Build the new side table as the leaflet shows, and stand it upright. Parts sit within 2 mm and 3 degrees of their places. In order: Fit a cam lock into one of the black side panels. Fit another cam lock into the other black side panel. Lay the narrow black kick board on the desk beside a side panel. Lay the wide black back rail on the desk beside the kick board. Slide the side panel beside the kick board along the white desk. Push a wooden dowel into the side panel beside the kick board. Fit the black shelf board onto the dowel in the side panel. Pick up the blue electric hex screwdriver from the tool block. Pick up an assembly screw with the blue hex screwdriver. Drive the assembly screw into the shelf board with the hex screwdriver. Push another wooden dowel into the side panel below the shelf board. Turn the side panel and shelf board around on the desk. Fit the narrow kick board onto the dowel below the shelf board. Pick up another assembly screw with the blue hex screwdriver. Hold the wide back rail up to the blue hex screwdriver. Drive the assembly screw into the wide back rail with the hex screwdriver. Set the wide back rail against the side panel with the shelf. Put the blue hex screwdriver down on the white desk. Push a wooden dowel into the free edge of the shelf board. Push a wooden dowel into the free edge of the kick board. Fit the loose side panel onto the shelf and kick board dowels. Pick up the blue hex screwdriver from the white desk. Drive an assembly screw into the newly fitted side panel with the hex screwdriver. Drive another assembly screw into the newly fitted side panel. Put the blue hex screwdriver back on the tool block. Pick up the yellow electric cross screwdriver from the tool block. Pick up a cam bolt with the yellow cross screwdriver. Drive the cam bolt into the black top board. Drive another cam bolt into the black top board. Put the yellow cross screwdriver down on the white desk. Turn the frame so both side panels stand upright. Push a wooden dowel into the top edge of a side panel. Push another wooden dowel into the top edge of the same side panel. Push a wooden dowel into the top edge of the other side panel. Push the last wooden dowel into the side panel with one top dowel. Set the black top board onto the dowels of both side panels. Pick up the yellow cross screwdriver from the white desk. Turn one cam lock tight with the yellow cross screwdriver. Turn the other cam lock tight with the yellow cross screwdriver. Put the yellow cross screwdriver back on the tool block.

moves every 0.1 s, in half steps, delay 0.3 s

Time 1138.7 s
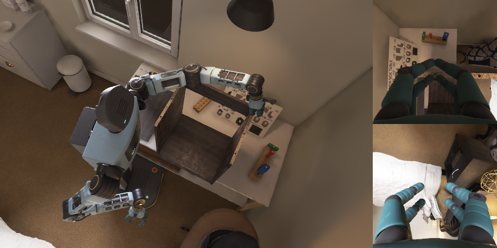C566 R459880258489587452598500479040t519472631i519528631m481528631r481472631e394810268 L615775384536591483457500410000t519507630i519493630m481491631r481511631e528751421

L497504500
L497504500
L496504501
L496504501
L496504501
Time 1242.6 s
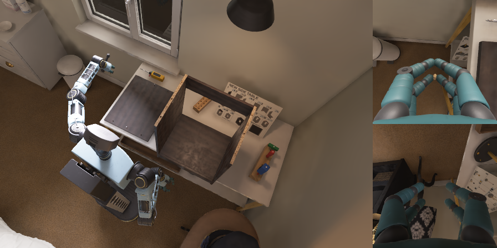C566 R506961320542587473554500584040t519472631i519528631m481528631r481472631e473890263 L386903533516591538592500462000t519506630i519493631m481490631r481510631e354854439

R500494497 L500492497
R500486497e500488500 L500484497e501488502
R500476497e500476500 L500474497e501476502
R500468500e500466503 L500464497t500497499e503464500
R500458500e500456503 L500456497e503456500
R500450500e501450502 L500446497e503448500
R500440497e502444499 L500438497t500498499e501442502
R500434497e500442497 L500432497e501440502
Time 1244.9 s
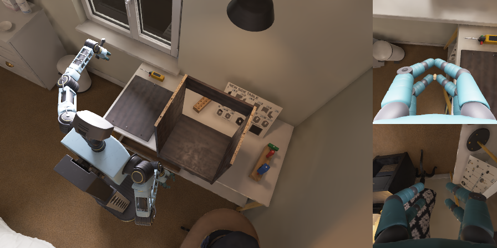C566 R506922320542587473554500584040t519472631i519528631m481528631r481472631e473853262 L386864533516591538592500462000t519506630i519493631m481490631r481510631e354817439

R502446499e501446502 L500444497e501446502
R502444499e500446500 L500444497e501444502
R502448499e500448503 L500446497e501446502
R499446498e500448500 L500444497e501446502
R499450498e500448500 L500446497e503448500
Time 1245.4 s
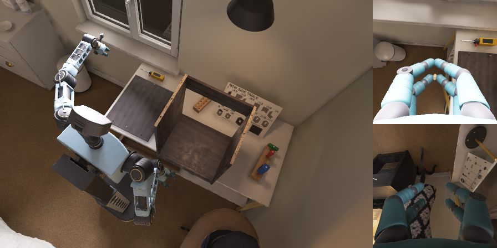C566 R506911320542587473554500584040t519472631i519528631m481528631r481472631e473842262 L386853533516591538592500462000t519506630i519493631m481490631r481510631e354806439

R499446498e500446500 L500444497e503446500
R500444497e500444500 L500442497e503446500
R500444497e500444500 L500442497e500444500
R500446497e500446500 L499444496e500446500
R500448497e501448502 L499444496e500446500
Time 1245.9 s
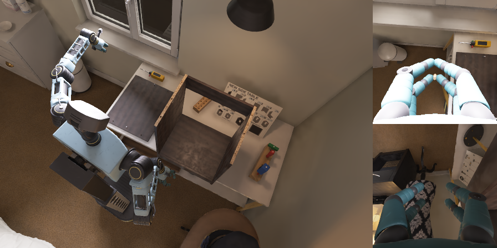C566 R506900320542587473554500584040t519472631i519528631m481528631r481472631e473831262 L386842533516591538592500462000t519506630i519493631m481490631r481510631e354795439

R500448497e501448502 L500444497e501446502
R500448497e501448502 L500446497e503448500
R502452499e500448503 L502450496e503448500
R502458499e498450504 L502458496e503452500
R500468497e498462504 L502466496e503462500
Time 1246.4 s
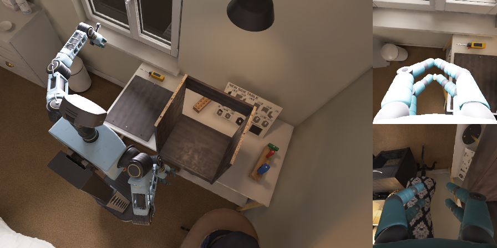C566 R506889320542587473554500584040t519472631i519528631m481528631r481472631e473820262 L386831533515591538592500462000t519506630i519493631m481490631r481510631e354783439

R500480497e500474503 L500478497e503474500
hold
hold
hold
L512488477500506500500
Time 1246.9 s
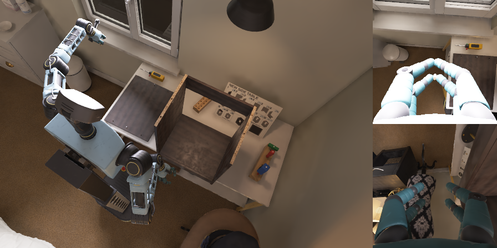C566 R506882320542587473554500584040t519472631i519528631m481528631r481472631e473811263 L386824533515591538592500462000t519506630i519493631m481490631r481510631e354774439

R500498497 L527480457500514500500
L545470429500522500500
L558464410500530500500
L568458394500534500500
L572456387499538498500
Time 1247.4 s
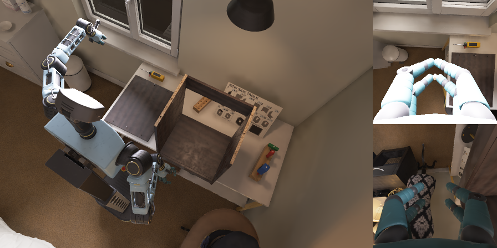C566 R506881320542587473554500584040t519472631i519528631m481528631r481472631e473810263 L388822530517591538591500458000t519506630i519493631m481490631r481510631e351774438

L575456385497538500500
L575454385497538500500
L577456383497538500500
L577454383497540500500
L577454383497540500500e494488500
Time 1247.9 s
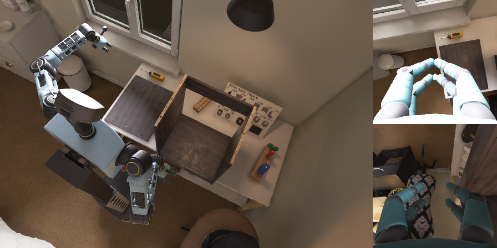C566 R506881320542587473554500584040t519472631i519528631m481528631r481472631e473810263 L402814509525591533578501438000t519506630i519493631m481490631r481510631e339773433

L577454383497540500500e504488505
L578456385497540500500
L578454385497538500500
L578456385499538498500
L577454383499538498500
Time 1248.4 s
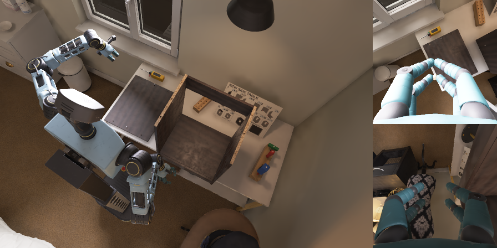C566 R506881320542587473554500584040t519472631i519528631m481528631r481472631e473811263 L418805486533591525559501419000t519506630i519493631m481490631r481510631e337771432

L577454383499540498500
L575454385497540500500
L575454385498540501500
L577456383498540501500e572494526
L577454383500538500500
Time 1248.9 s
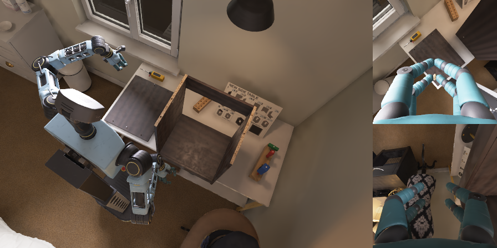C566 R506881320542587473554500584040t519472631i519528631m481528631r481472631e473810263 L434797463538591515536501407000t519506630i519493631m481490631r481510631e342771435

L577454383499538498500
L575454385499538498500
L575456385499538498500
L574456386499538498500
L575456387499538498500
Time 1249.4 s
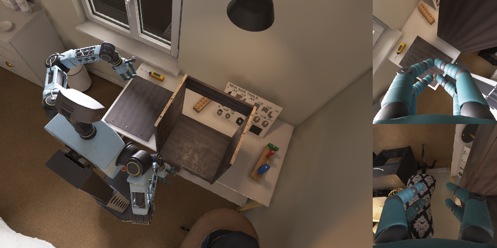C566 R506881320542587473554500584040t519472631i519528631m481528631r481472631e473810263 L450788440540591504509501400000t519506630i519493631m481490631r481510631e357770440

L575456387499538498500
L574456386500538500500
L574456386500538500500
L574456386499538498500e609458471
L574456386499538498500
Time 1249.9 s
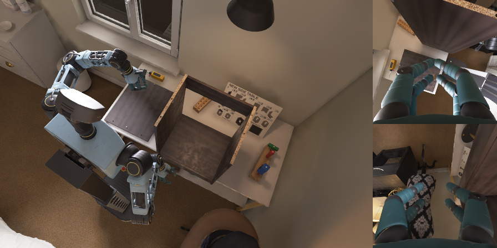C566 R506881320542587473554500584040t519472631i519528631m481528631r481472631e473810263 L466779417540591493483500402000t519506630i519493631m481490631r481510631e379767442

L572456387499538498500
L569458393499536498500
L564462399499534498500
L556476417500528497500
L544494437500520497500
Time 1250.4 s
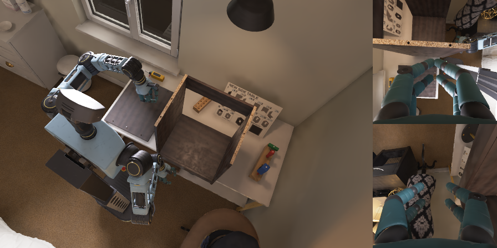C566 R506881320542587473554500584040t519472631i519528631m481528631r481472631e473810263 L482770394536592483457500410000t519506630i519493631m481490631r481510631e402759436

L529516460
L518530477
L509528489497502497500
hold
hold
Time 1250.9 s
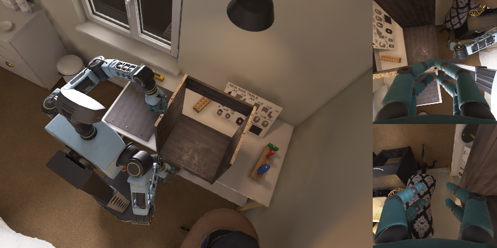C566 R506881320542587473554500584040t519472631i519528631m481528631r481472631e473810263 L492768379532592477443500418000t519506630i519493631m481490631r481510631e416754426

hold
hold
hold
hold
hold
L493500501
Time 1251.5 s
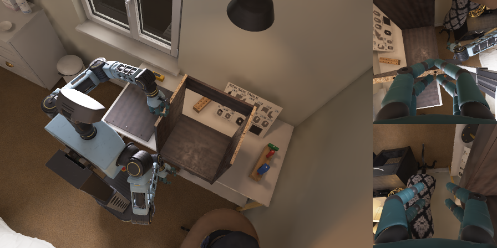C566 R506881320542587473554500584040t519472631i519528631m481528631r481472631e473810263 L493771378533591476442500418000t519506630i519493631m481490631r481510631e417756425

L491500502
hold
hold
hold
hold
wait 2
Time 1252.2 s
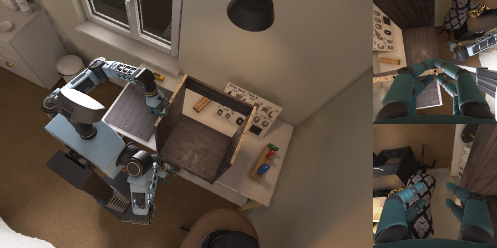C566 R506881320542587473554500584040t519472631i519528631m481528631r481472631e473810263 L493771378533591476442500418000t519506630i519493631m481490631r481510631e416756426

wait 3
L499506496
L502514493
L502520490
L504520492
L500518494
L497514497
L496510498
L496506498
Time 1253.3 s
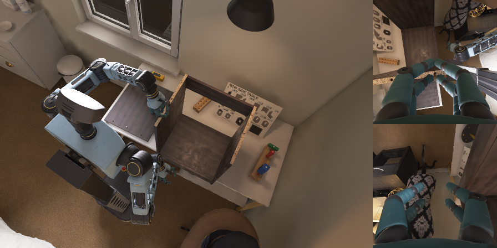C566 R506881320542587473554500584040t519472631i519528631m481528631r481472631e473810263 L494774377533591476442499418000t519506630i519493631m481490631r481510631e417758426

L497504500
L497504500
L496506498
L496506498
hold
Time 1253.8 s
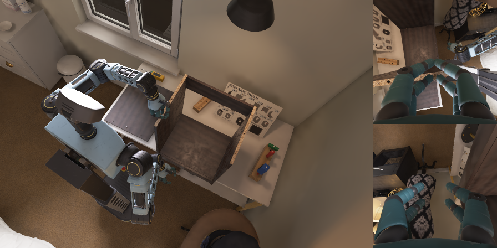C566 R506881320542587473554500584040t519472631i519528631m481528631r481472631e473810263 L494776377533591476442500418000t519506630i519493631m481490631r481510631e417759426

L494504500
hold
L496504498
L496504498
L496506498
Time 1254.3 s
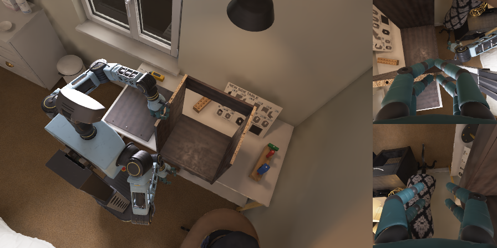C566 R506881320542587473554500584040t519472631i519528631m481528631r481472631e473810263 L494777377533591476442500418000t519506630i519493631m481490631r481510631e416760426

hold
hold
hold
hold
Lr500495498
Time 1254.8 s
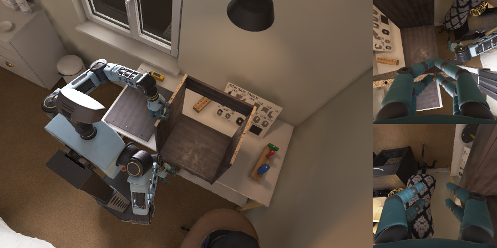C566 R506881320542587473554500584040t519472631i519528631m481528631r481472631e473810263 L494778377533591476442500418000t519506630i519493631m481490631r481510631e416760426

Lt500501500i500500499m500502499r500498499
Lt500506501i500496500m500498500r500502500
Lt500508501i500494501m500496500r500504500
Lr500504500
hold
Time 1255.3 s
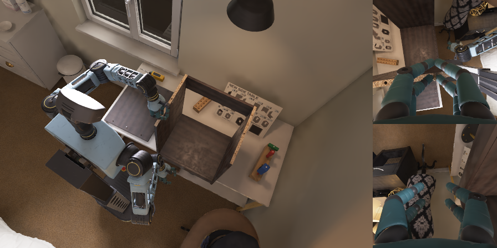C566 R506881320542587473554500584040t519472631i519528631m481528631r481472631e473810263 L494778377533591476442500418000t519507630i519492630m481489631r481510631e416760426

Li500498500r500501500
hold
L496496501
L497494500
L497484500
L496470498
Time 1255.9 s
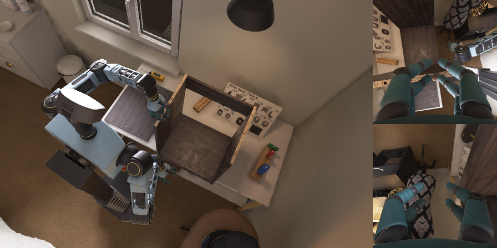C566 R506881320542587473554500584040t519472631i519528631m481528631r481472631e473810263 L494778377533591476442499418012t519514631i519486631m481486631r481514631e416760426

L497462500
L504470505
L509484511
L510496515
L509500514
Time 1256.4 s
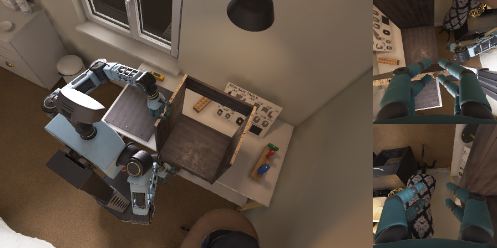C566 R506881320542587473554500584040t519472631i519528631m481528631r481472631e473810263 L494774377533591476442499418012t519514631i519486631m481486631r481514631e417758426

L503502510
hold
hold
hold
L497502500
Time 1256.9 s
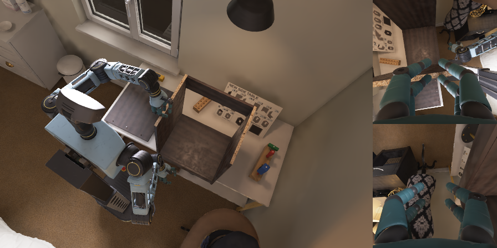C566 R506881320542587473554500584040t519472631i519528631m481528631r481472631e473810263 L496773379533591476442499418012t519514631i519486631m481486631r481514631e418757425

L499504498
L499508498
L497510497
L496512498
L497514500
L497516500
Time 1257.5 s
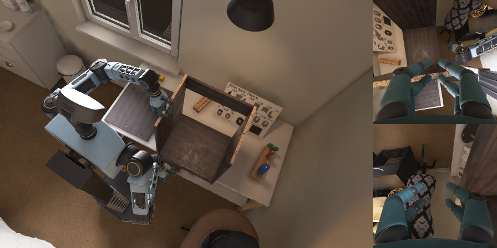C566 R506881320542587473554500584040t519472631i519528631m481528631r481472631e473810263 L497774379533591476442499418012t519514631i519486631m481486631r481514631e418758425

L498518501
L498520501r500503502
L501522502
L501524502r500504503
L501526502r500505504
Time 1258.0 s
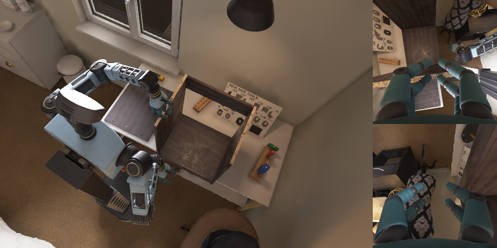C566 R506881320542587473554500584040t519472631i519528631m481528631r481472631e473810263 L496775379533591476442499418012t519514631i519486631m481486631r481512629e417759425

L503528503502500499500r500506504
L503528503r500508505
L504532505r500509505
L505532506r500511506
L505536506r500513506
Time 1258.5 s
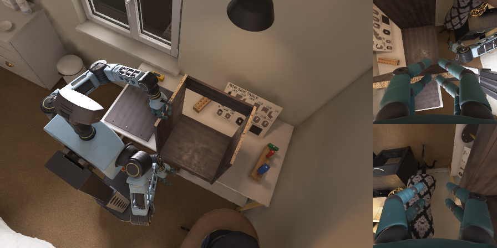C566 R506881320542587473554500584040t519472631i519528631m481528631r481472631e473810263 L496777378533591476442499418012t519514631i519486631m481486631r481509629e417760425

L505536506r500514507
L506540508r500516507
L506540508r500518508
L508540509r500520508
Lr500521509
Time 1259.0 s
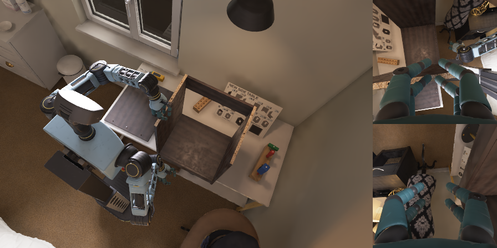C566 R505881319542587473554500584040t519472631i519528631m481528631r481472631e473810263 L496778378533591476442500418012t519514631i519486631m481486631r481507628e417760425

Lr500523509
Lr500524509
Lr500526509
Lr500527509
L506522508r500527509
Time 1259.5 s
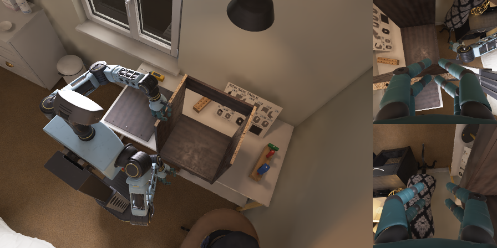C566 R505881319542587473554500584040t519472631i519528631m481528631r481472631e473810263 L496779378533592477442500418012t519514631i519486631m481486631r481507628e417761425

L506498508r500527509e500494503
L505478506r500527509e502480499
L504458502r500526507
L499454496r500511502
Lr500489497
Lr500483495
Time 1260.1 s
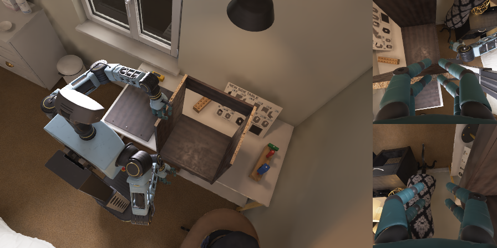C566 R506881320542587473554500584040t519472631i519528631m481528631r481472631e473810263 L496778379532592477442499418012t519514631i519486631m481486631r481518634e418759425

Lr500486496
Lr500492497
hold
hold
L496498498
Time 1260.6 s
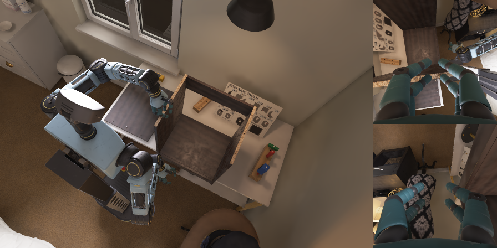C566 R506881320542587473554500584040t519472631i519528631m481528631r481472631e473810263 L497772379533591477442500418012t519514631i519486631m481486631r481518633e418756424

hold
hold
hold
hold
hold
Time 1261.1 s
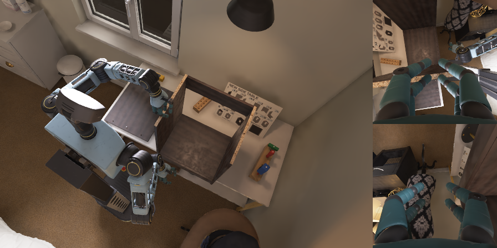C566 R506881320542587473554500584040t519472631i519528631m481528631r481472631e473810263 L497772379533591476442500418012t519514631i519486631m481486631r481514631e418756424

B500503500
B498512500
B496525500
B493539500
B491550500
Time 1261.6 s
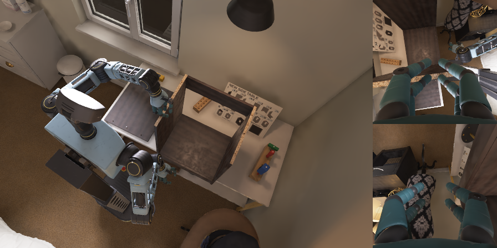C566 R506881320541587473554500584040t519472631i519528631m481528631r481472631e473810263 L497772379533591476442500418012t519514631i519486631m481486631r481514631e418756424

B490559500
B490564500
B490564499
B490560499
B491553500
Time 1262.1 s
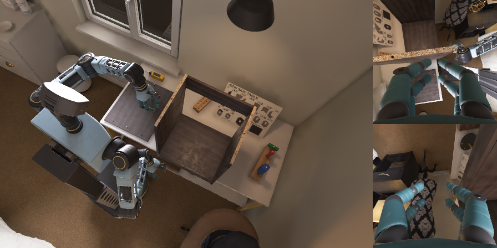C566 R486881328542587473554500584040t519472631i519528631m481528631r481472631e454810271 L477772388534591476442500418012t519514631i519486631m481486631r481514631e398756433

B492544500
B495532500
B497517500
hold
hold
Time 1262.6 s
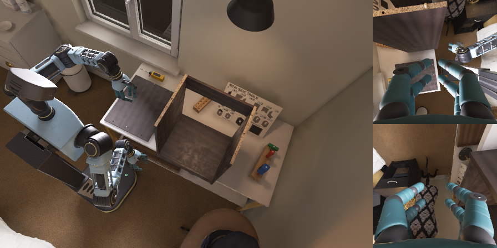C566 R459881340542587473554500584040t519472631i519528631m481528631r481472631e427810283 L450772399534591476442500418012t519514631i519486631m481486631r481514631e372756444

hold
hold
hold
hold
hold
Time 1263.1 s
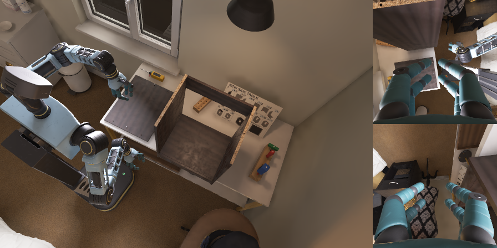C566 R456882341541587473554500584040t519472631i519528631m481528631r481472631e423810284 L448773400533591476442500418012t519514631i519486631m481486631r481514631e368756446

hold
hold
hold
hold
hold
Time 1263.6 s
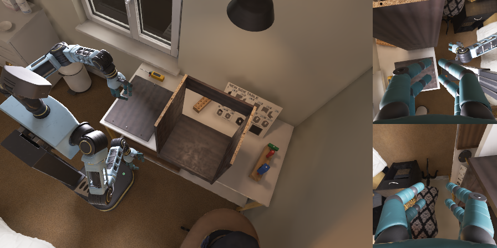C566 R455881342542587473554500584040t519472631i519528631m481528631r481472631e423810284 L446772401533591476442500418012t519514631i519486631m481486631r481514631e368756446

hold
R497504500 L496504498
R499518498e500518500 L499518498e502518499
R499538498e500536500 L499538498e500538500
R499552498e500552500 L497552500e500552500
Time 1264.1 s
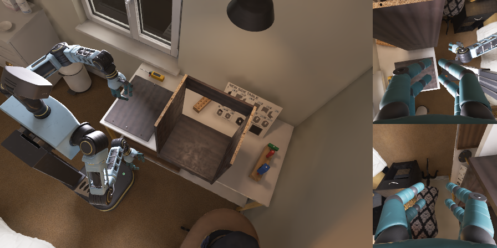C566 R456881342542587473554500584040t519472631i519528631m481528631r481472631e423810284 L447772401533591476442500418012t519514631i519486631m481486631r481514631e368756446

R497554500e500556500 L496554501e500556500
R497546500e502552499 L494546500e500550500
R497530500e502536499 L494530500e502534499
L496514498
hold
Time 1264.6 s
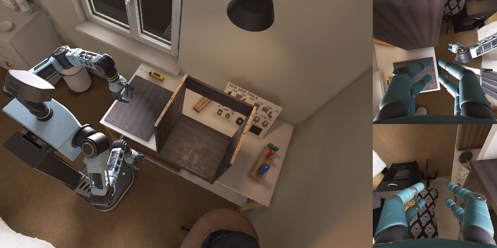C566 R456889341542587473554500584040t519472631i519528631m481528631r481472631e423817285 L447780401533591476442500418012t519514631i519486631m481486631r481514631e368763446

R497500500
hold
hold
R498496507498494504500t500492500i500508500m500508500r500492500 L475494511496504495500t500504500i500496500m500496500r500504500
R500492516495486509500 L451488523494508490500
R502488527492478515500 L421484540489514483500
